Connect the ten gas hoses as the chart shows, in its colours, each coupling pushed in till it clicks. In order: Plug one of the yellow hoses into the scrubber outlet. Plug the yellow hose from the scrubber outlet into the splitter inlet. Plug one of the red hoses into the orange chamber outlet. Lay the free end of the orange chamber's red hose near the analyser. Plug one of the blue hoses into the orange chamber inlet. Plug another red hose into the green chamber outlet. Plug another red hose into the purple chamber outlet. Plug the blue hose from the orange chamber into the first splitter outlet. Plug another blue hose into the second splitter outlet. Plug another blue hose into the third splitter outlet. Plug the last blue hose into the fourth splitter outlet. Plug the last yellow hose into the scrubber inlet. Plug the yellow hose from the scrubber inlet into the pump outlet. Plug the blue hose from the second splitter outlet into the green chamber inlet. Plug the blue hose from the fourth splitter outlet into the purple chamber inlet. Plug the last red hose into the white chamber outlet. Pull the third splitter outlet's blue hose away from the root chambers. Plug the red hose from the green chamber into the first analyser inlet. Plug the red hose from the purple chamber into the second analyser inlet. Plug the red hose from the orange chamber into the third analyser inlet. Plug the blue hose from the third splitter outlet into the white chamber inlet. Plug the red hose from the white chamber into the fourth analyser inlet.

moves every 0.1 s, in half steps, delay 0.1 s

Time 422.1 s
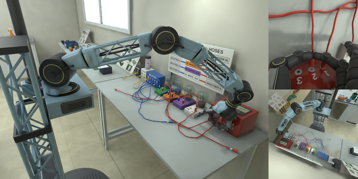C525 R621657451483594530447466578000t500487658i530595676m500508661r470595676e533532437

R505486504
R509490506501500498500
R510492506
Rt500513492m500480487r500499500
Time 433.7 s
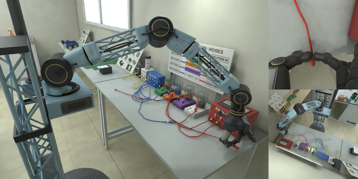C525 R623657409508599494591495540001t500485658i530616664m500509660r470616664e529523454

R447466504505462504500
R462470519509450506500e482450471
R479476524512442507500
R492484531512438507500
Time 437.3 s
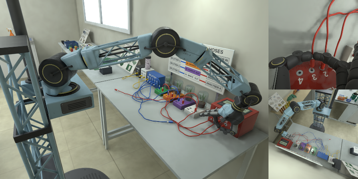C525 R623656440485594530447466578000t500486658i530616665m500508660r470616664e533534429

R506504507t500504498m500495497r500503498
R506506507i500499500m500494497r500502498
R504504506t500505498i500497502m500493496r500501499
R502506505i500495503m500492496r500499500
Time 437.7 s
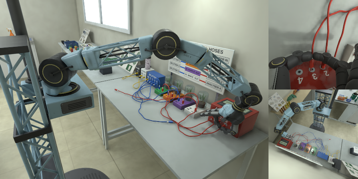C525 R625657441485594530447466578000t500486658i530615665m500508660r470617663e534536429

R502504505t500506497i500495503m500491495r500496503
R500498500i500496503m500490495r500494504
Rt500507496i500497502m500489494r500493505
R499496497i500497502m500488493
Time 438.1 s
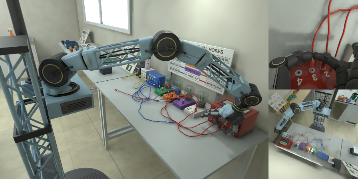C525 R625657442485594530447466578000t500486658i530610668m500508660r470613666e534536429

Rt500508495i500496502r500495503
Rt500509495i500496502m500487492r500496502
Ri500496502m500486492r500496502
R500498500i500497502m500485491r500496502
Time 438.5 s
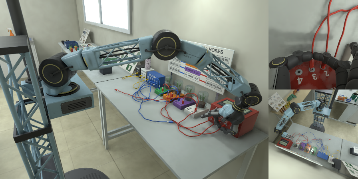C525 R625657442485594530447466578000t500486658i530605671m500508660r470606671e534536429

R501492503t500510494i500497502r500496502
R502486505t500511494i500497502m500484490r500496502
R506488507502498501500t500511493i500496502m500483489r500496502
R510492508
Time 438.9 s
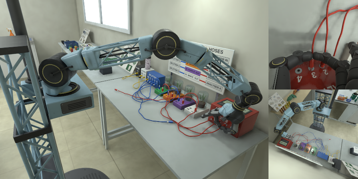C525 R625655442484594531447466578000t500486659i530602673m500508661r470601673e534536429

R510496506500500500500t500512493i500496502m500481488r500496502
hold
Rt500513492i500496502m500480487r500496502
hold
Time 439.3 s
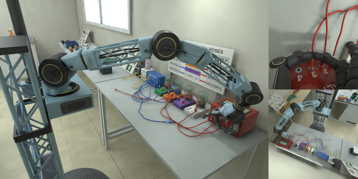C525 R625655442484594530448466578000t500486659i530598675m500508661r470598675e534537429

hold
R501496503
R494498498
R490500494i500498501m500480486r500498501
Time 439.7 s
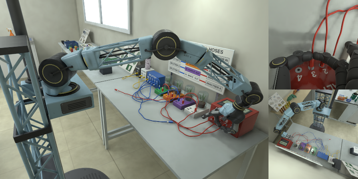C525 R625655442484594531447466578000t500486659i530596676m500508661r470596675e534535429

R483502489
R478504485
R471506482
R469508481
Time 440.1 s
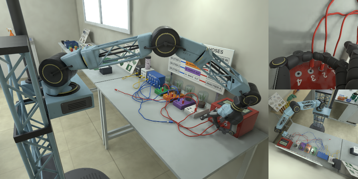C525 R620656439484594531447466578000t500486659i530595676m500508661r470595676e533531427

R473508481
R485504490
R494502498
hold
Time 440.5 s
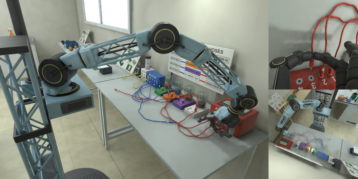C525 R617657437484594531447466578000t500486659i530595676m500508661r470595676e531528426

hold
hold
R504498502
R507496505
R509496506
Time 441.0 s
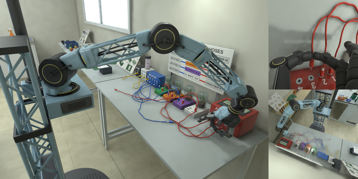C525 R617657437484594531447466578000t500486659i530595676m500508661r470595676e532529426

R509496506
R509496506
R509496506
R509496506
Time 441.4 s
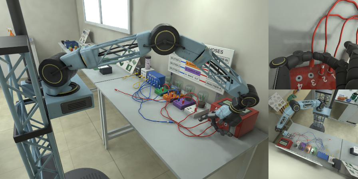C525 R619656438484594531447466578000t500486659i530595676m500508661r470595676e532530427

R509496506
R509496506
R509496506
R509496506
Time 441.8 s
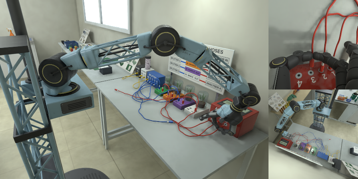C525 R621656439484594530447466578000t500486659i530595676m500508661r470595676e533532427

R509496506
R508498507
R508502507
R508504507
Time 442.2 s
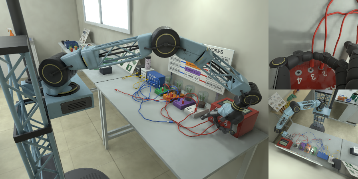C525 R623655441484594530447466578000t500486659i530595676m500508661r470595676e533534428

R506504507
R504504506
R504504506
R504504506
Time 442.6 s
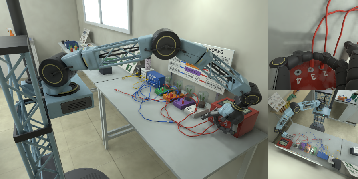C525 R624656442484594530447466578000t500486659i530595676m500508661r470595676e534536429

R504504506
R502504505
R502504505
R502504505
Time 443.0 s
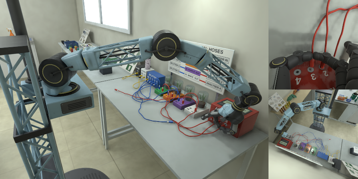C525 R625657443484594530447466578000t500486659i530595676m500508661r470595676e534537429

R502504505
R500498500
hold
hold
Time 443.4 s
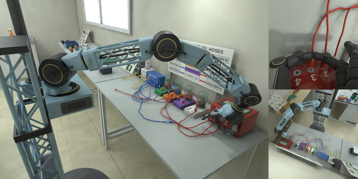C525 R625657443484594531447466578000t500486659i530595676m500508661r470595676e534537429

hold
hold
hold
R502492501
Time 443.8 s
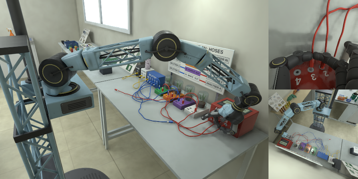C525 R625657443484594531447466578000t500486659i530595676m500508661r470595676e534537429

R504486502
R507484503
R510488506
hold
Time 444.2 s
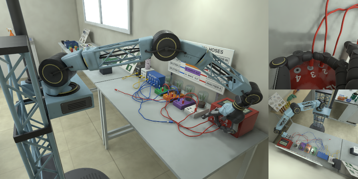C525 R625656443484594530447466578000t500486659i530595676m500508661r470595676e534537429

hold
hold
R510492508
R514490512
R518490514
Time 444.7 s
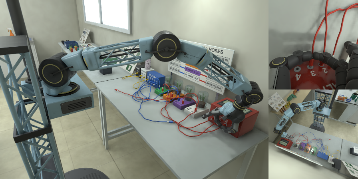C525 R626655444483594530447466578000t500486659i530595676m500508661r470595676e535538430

R522494515
hold
hold
hold
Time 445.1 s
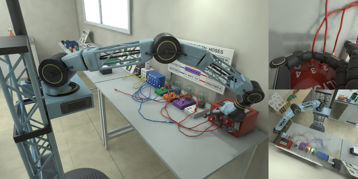C525 R627655444484594530447466578000t500486660i530594676m500508661r470595676e535540430

R505496504
R500498500t500514491i500501500
R498498499t500509493i500508496m500487490r500506497
Rt500500496i500517491m500501496r500519489
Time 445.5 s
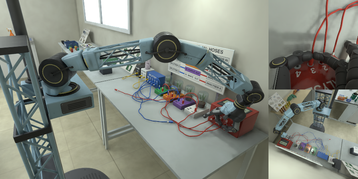C525 R627655444484594531447466578000t500486660i530595676m500508661r470595676e535538430

Rt500493499i500522486m500511499r500520488
Rt500492499i500520486m500513500r500521486
R501498498t500492500i500515488r500515489
Rt500496500i500509493m500505501r500509493
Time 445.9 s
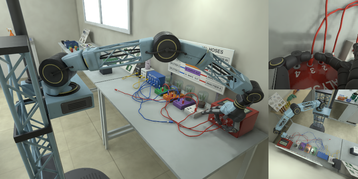C525 R627655444484594531447466578014t500480658i530618662m500517660r470618662e535538430

Rt500499500m500501500r500504496
R499500502
Rt500501500
hold
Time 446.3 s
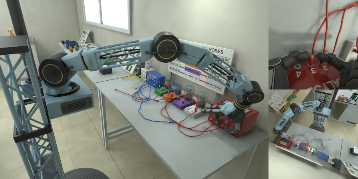C525 R627655444484594531447466578019t500478658i530625657m500520660r470624657e535538430

hold
R499478491
R496458483
R482440480497504501500
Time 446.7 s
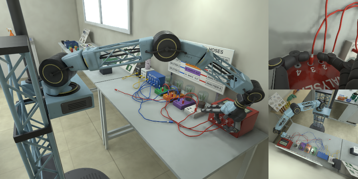C525 R627651442484594531447466578019t500478658i530625657m500520660r470624657e534535429

R464442483493510501500
R441452496488518504500
R422470507483524506500r500500501
R412480514481526505500t500498500m500502500e454398555
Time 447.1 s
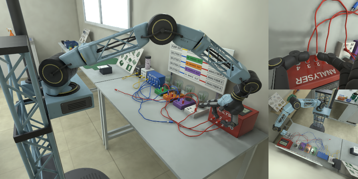C525 R616641441486596525458471586019t500478658i530625657m500520660r470625656e527515432

R403482515480526503500r500500501
R397480514478526500500
R391480518480526496500
R386482525481526494500r500501499
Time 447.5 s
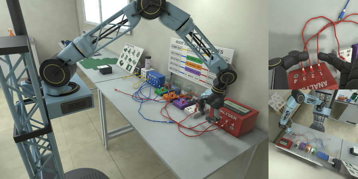C525 R594638444491599514476485596022t500476658i530625657m500522660r470623658e514493444

R384496537482524491500r500502498
R388512552485520490500e434438573
R398530565491518490500e450460570
R409544575496516490500
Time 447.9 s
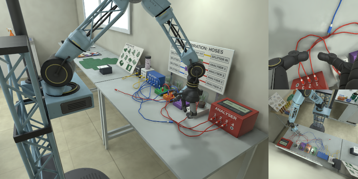C525 R571640454501600505491495600022t500476658i530625657m500522660r470623659e500479457

R418554575500514489500
R426558571502512490500
R450554549503510493500
R476550523
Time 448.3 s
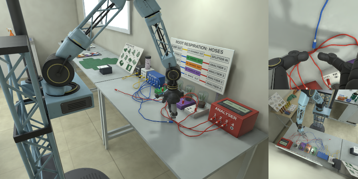C525 R556651468508600504501496600022t500476658i530625657m500522660r470623659e498479465

R494536504
hold
hold
hold
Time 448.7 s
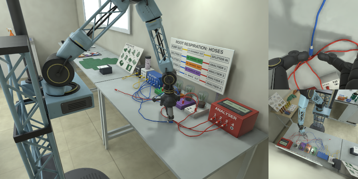C525 R556656469509600505501495600022t500476658i530625657m500522660r470623659e501482464

hold
R500504500
R498508499500502500500
R498510499
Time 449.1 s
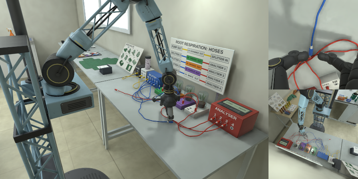C525 R556657469509600505502495600022t500476658i530625657m500522660r470623659e502482464

R498510499500504500500
R498510499
R496512498502504501500
R496512498503504499500
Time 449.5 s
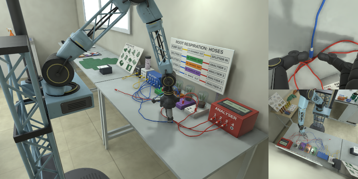C525 R555659468508600505504495600022t500476658i530625657m500522660r470623659e503484463

R496510498501504498500
R498510499
R497512501500502500500
R498512499
